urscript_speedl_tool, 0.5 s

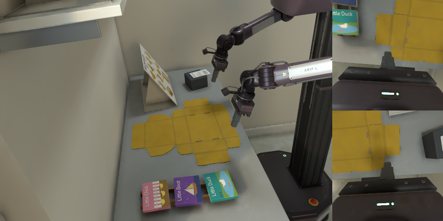R 168 700 1339, -31 95 -2, -7 0 100, 0. L 193 700 928, -31 95 -2, -7 0 100, 0. Base. Camera 850, -7 54 84, 99 13 0

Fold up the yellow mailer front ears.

speedl(in_tool([-0.011, 0.000, 0.035, 0.00, 0.00, 0.00]), a=5) # right
rq_move(254) # right
speedl(in_tool([-0.011, 0.001, 0.035, 0.00, 0.00, 0.00]), a=5) # left
rq_move(255) # left
set_base([0.000, 0.000, 0.000])
